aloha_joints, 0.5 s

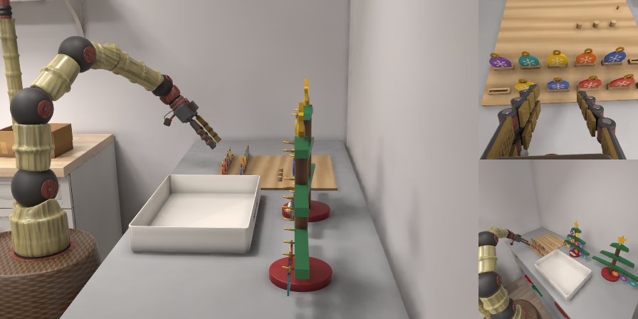R joints -49 6 38 72 -46 55 90, 599 403 948, 62 -18 -76, -28 -96 0, 56. Torso joints 17. Base. Camera 351 -1554 1410, 17 95 -26, 98 -18 -3
[-0.852, 0.101, 0.657, 1.258, -0.799, 0.955, 1.563, 0.43, 0.017, 0.000, 0.000, 0.000]

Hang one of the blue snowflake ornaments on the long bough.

[-0.830, 0.128, 0.677, 1.251, -0.821, 0.914, 1.583, 0.43, 0.017, 0.000, 0.000, 0.000]
